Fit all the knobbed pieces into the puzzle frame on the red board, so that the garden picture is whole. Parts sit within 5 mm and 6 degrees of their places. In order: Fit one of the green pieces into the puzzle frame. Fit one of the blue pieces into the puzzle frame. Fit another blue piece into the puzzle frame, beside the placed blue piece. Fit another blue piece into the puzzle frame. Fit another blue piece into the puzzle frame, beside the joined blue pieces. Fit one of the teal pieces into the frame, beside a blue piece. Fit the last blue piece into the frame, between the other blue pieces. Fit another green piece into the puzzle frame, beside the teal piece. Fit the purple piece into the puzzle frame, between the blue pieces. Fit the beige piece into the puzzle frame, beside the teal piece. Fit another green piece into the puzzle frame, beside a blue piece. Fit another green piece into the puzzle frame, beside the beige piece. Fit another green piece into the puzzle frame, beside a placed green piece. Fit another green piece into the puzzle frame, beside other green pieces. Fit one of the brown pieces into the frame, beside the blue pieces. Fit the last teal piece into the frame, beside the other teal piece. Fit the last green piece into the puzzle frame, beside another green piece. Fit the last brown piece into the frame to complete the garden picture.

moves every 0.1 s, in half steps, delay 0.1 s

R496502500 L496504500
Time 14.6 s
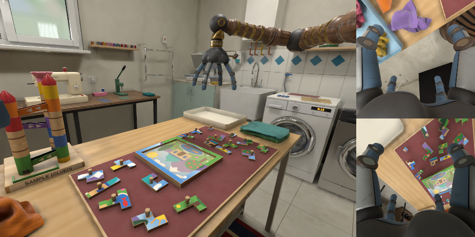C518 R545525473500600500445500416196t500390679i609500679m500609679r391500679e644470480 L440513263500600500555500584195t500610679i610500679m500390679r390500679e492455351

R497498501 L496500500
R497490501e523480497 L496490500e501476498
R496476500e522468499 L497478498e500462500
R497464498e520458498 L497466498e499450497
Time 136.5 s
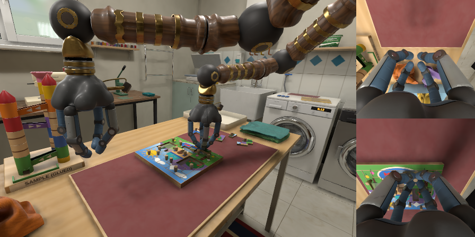C518 R527581412500600500498500400008t500486679i513500679m500513680r486500678e617496456 L445552346500600500600500499022t500520679i521500679m500479679r479500679e544480364

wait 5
R497504498
hold
R497508498
R496510500
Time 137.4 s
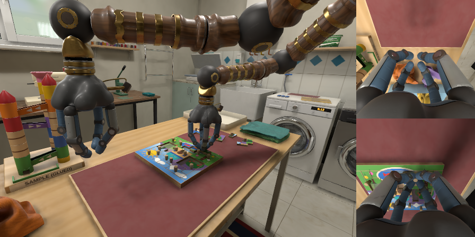C518 R527582412500600500498500400008t500486679i513500679m500513680r486500678e617496456 L445553345500600500600500499022t500520679i521500679m500479679r479500679e544480364

R496512500
R498514499
R498514499
R497512501
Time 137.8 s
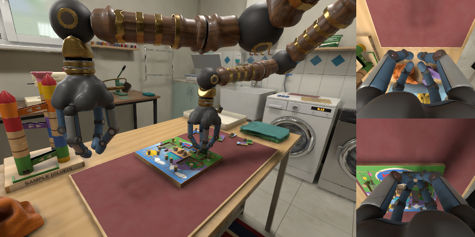C518 R527584411500600500498500400008t500486679i513500679m500513680r486500678e617497456 L445553345500600500600500499022t500520679i521500679m500479679r479500679e544480364

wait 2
Rt500507497i491500496m501490495r508500496
Rt500502499i497500499m500497499r503500499
Rt500499500i501500500m500501500r499500500
Rt500499500m500501500r499500500
Rt500498499i502500499m500502499r498500499
R496502500t500498499i502500499m500502499r498500499
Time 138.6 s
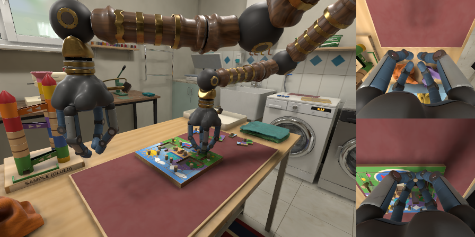C518 R527585412500600500498500400011t500485680i515500680m500515680r484500679e617498455 L445553345500600500600500499022t500520679i521500679m500479679r479500679e544480364

R496496500t500494500i506500500m500507500r494500500
R497488501t500495500m500506500
R499478502t500497500i504500500m500504500r497500501
R503472506
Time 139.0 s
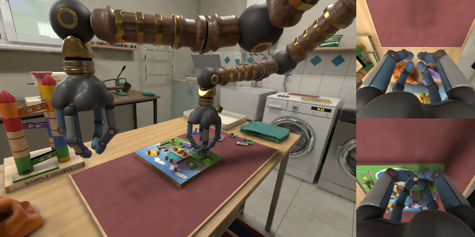C518 R527582412500600500498500400022t500479679i520500679m500521679r479500679e617496456 L445553345500600500600500499022t500520679i521500679m500479679r479500679e544480364

R519478523
R536484542
R555492564
R570500582
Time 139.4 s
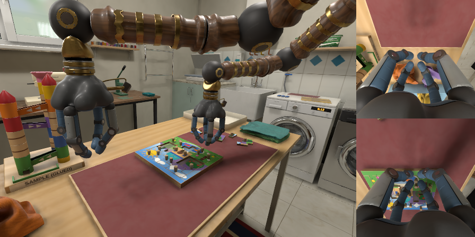C518 R536577421500600500498500400023t500479679i521500679m500521679r479500679e628492461 L445553345500600500600500499022t500520679i521500679m500479679r479500679e544480364

R579504592
R583502592
R583502592500498500500
R582502594
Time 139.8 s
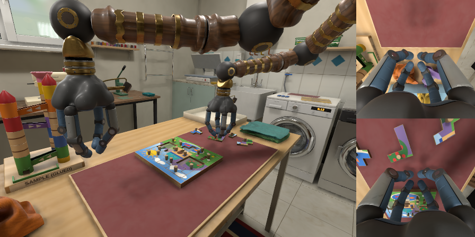C518 R552577439499600500498500400023t500479679i521500679m500521679r479500679e644486464 L445552346500600500600500499022t500520679i521500679m500479679r479500679e544480364

R579502592
R576506588
R563514571
R543520553
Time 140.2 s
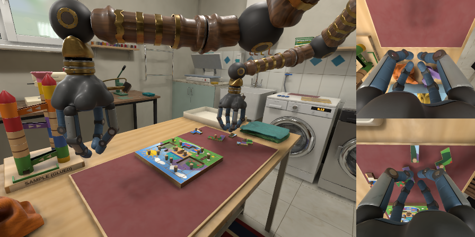C518 R570578458499600500499500400023t500479679i521500679m500521679r479500679e664477465 L445552345500600500600500499022t500520679i521500679m500479679r479500679e543480364

R522528529
R506534513
R498534503501500498500
R497528501
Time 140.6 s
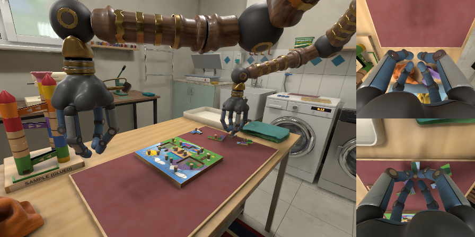C518 R575585464500600500499500400023t500479679i521500679m500521679r479500679e668477463 L445553345500600500600500499022t500520679i521500679m500479679r479500679e543480364

R498520499
R497510501
R497504501
hold
hold
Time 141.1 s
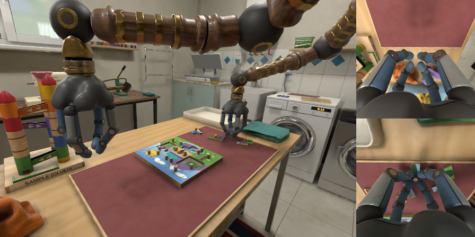C518 R575587464500600500499500400023t500479679i521500679m500521679r479500679e667478463 L445552345500600500600500499022t500520679i521500679m500479679r479500679e543480364

hold
R497506501t500505500i495500500m500494499r505500500
hold
Rt500505500i495500500m500494500r506500500
Rt500505500i495500500m500495500r506500500
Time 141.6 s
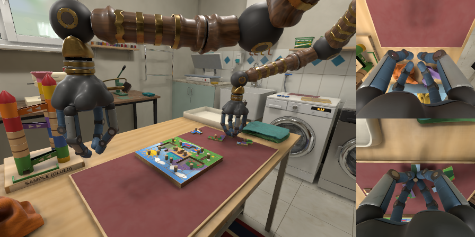C518 R575587464500600500499500400014t500483679i517500679m500517679r483500679e667478462 L445553345500600500600500499022t500520679i521500679m500479679r479500679e543480364

Rt500505500i495500500m500495500r506500500
Rt500500499i499500500m500499500r504500500
R497500501t500504497i494500496m500493496r507500496
R497496501t500508495i488500492m500488492r512500492
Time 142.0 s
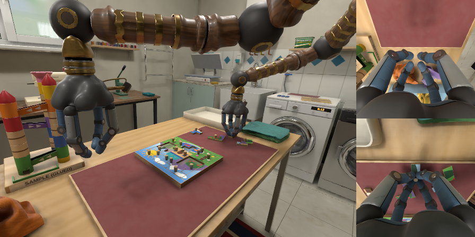C518 R575587464500600500499500400010t500485679i515500680m500515680r486500681e667478462 L445552345500600500600500499022t500520679i521500679m500479679r479500679e543480364

R497480501t500511494i484500490m500484490r515500489
R497464501
R491456499500506500500r515500491
R481454493500516500500m500486492
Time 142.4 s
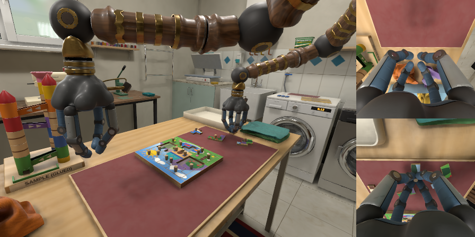C518 R575581464500600500499500400007t500487678i514500678m500513678r487500678e668476463 L445553346500600500600500499022t500520679i521500679m500479679r479500679e543480364

R462468485500536500500r514500492
R440484477500556500500
R425496470498572499500
R415502467498582499500
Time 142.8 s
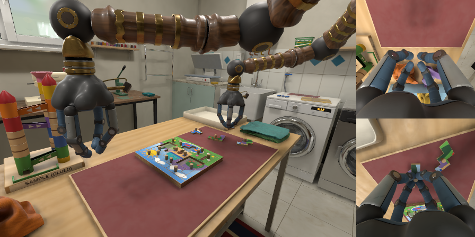C518 R563574459500600500459500409007t500487678i514500678m500513679r487500679e661483462 L445552345500600500600500499022t500520679i521500679m500479679r479500679e543480364

R412504465501586498500
R413504463503586499500
R413504463502586501500
R412504465502586501500
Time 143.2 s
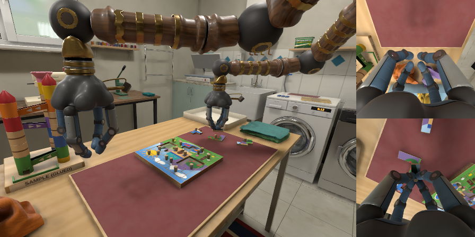C518 R547574452500600500415500447007t500487678i514500678m500513679r487500679e649495457 L445553345500600500600500499022t500520679i521500679m500479679r479500679e543480364

R412502465502586501500
R412504465502586501500e438552455
R412504465502586501500e437544454
R412504465502586501500e436540451
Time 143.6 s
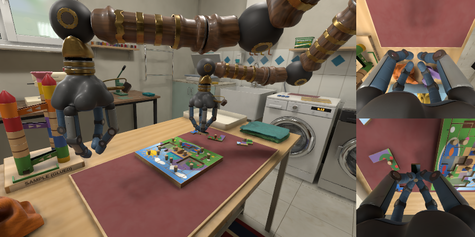C518 R528574444500600500401500511007t500487678i514500678m500513679r487500679e630508447 L445553345500600500600500499022t500520679i521500679m500479679r479500679e544481364

R412504465502586501500e436534451
R413504463502586501500e437528454
R412502465503588502500e438520455
R412504465503586502500e439514458
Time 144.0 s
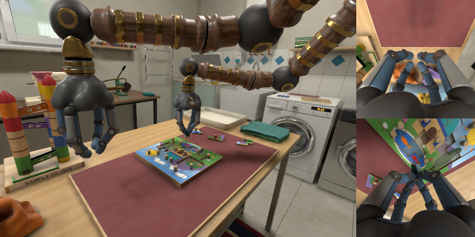C518 R509574436501600499429501570007t500487678i514500678m500513679r487500679e611514437 L445553345500600500600500499022t500520679i521500679m500479679r479500679e544481364

R413504466501584503500e440510460
R417506468501580503500e445506463
R432510474503564502500
R448516482503548502500
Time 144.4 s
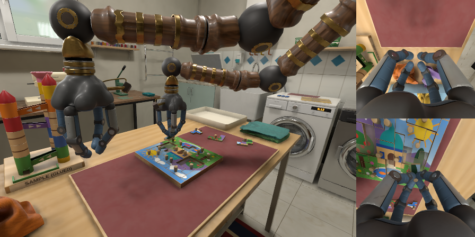C518 R491575428501600499483501599007t500487678i514500678m500513679r487500679e593514429 L445553345500600500600500499022t500520679i521500679m500479679r479500679e544481365

R468522491501528503500
R485526498501510503500
R495526501
R496524500
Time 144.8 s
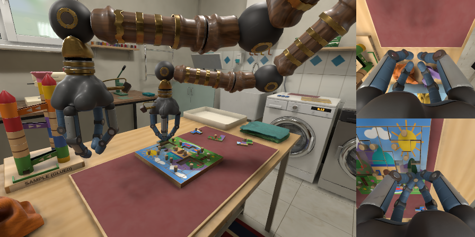C518 R486580426501600500502500600007t500487678i514500678m500513679r487500679e587514425 L445552345500600500600500499022t500520679i521500679m500479679r479500679e544481365

R495518501
hold
hold
hold
hold
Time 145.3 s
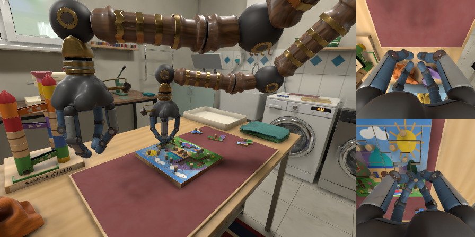C518 R486582426500600500501500600007t500487678i514500678m500513679r487500679e587515424 L445553345500600500600500499022t500520679i521500679m500479679r479500679e544480365

hold
hold
hold
R496506500
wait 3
R497506498
R498506499
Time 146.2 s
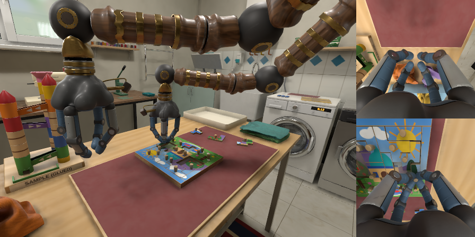C518 R486582426500600500501500600007t500487678i514500678m500513679r487500679e587515424 L445553345500600500600500499022t500520679i521500679m500479679r479500679e544480365

R498508499500502500500
hold
R496508500
R496510500
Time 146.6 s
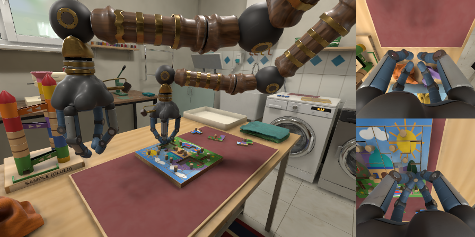C518 R486583426500600500502500600007t500487678i514500678m500513679r487500679e587515424 L445552345500600500600500499022t500520679i521500679m500479679r479500679e544480365

R496512500
R495514501
R495514501
R496512500
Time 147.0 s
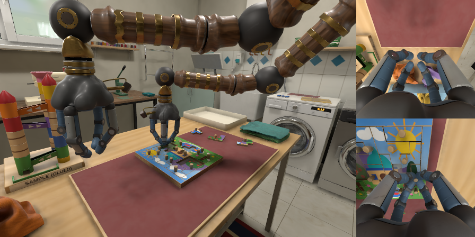C518 R486584426500600500502500600007t500487678i514500678m500513679r487500679e587515424 L445553345500600500600500499022t500520679i521500679m500479679r479500679e544480365

R496510500
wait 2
Rt500507496i489500494m500489494r511500494
Rt500502499i496500498m500496498r504500498
R497504501t500499500i501500500m500501500r499500500
Rt500499500i501500500m500501500r499500500
Rt500498500i502500500m500502500r498500500
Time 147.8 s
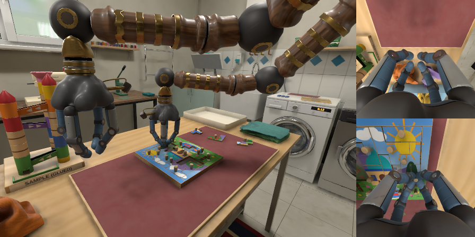C518 R486585426500600500502500600011t500485679i516500679m500515679r485500679e587515423 L445553345500600500600500499022t500520679i521500679m500479679r479500679e544481364

Rt500498500i502500500m500502500r498500500
R496498500t500495500i505500500m500505500r494500500
R497490501
R498478503i503500500r496500500e520504509
R504472509e522502513
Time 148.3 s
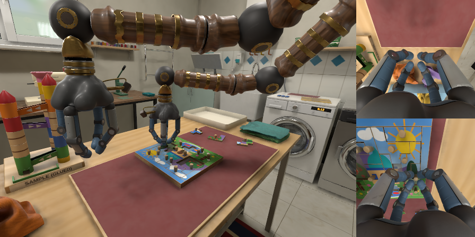C518 R486583426500600500502500600020t500480679i520500679m500519679r480500679e587515423 L445553345500600500600500499022t500520679i521500679m500479679r479500679e544480365

R520476530e538508515
R539486553
R560494581
R577500602e586520520
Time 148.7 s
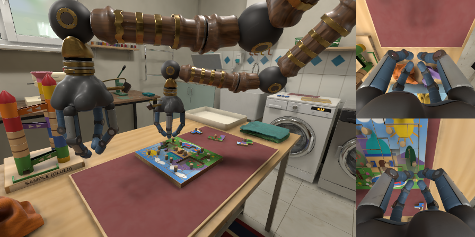C518 R495577438499600501502499600021t500480679i521500679m500520679r480500679e596516428 L445553345500600500600500499022t500520679i521500679m500479679r479500679e544480364

R586504615e589516522
R590504617e587514518
R588504616e582510515
R582506610501498498500e573506514
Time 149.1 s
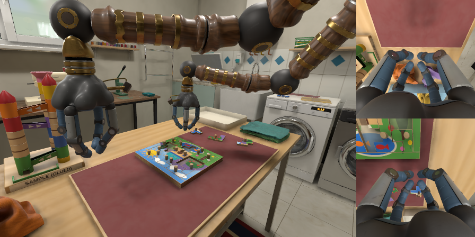C518 R513577460499600500502500600021t500480679i521500679m500520679r479500679e608517432 L445552346500600500600500499022t500520679i521500679m500479679r479500679e544480364

R566514589e559506509
R546522564e546506501
R526530536e531510495
R508536514
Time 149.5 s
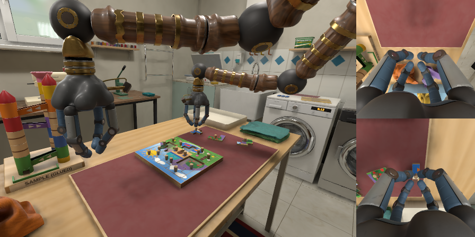C518 R527580478499600500501500600021t500480679i521500679m500520679r479500679e618517436 L445552346500600500600500499022t500520679i521500679m500479679r479500679e544480364

R498536503
R496528502
R497520501
R497512501
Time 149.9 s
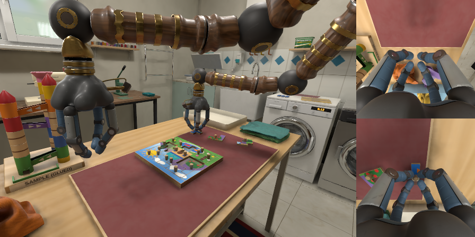C518 R528587479500600500501500600021t500480679i521500679m500520679r479500679e618518435 L445553345500600500600500499022t500520679i521500679m500479679r479500679e544481364

hold
hold
R496504500
hold
Rt500502500i497500500m500497500r503500500
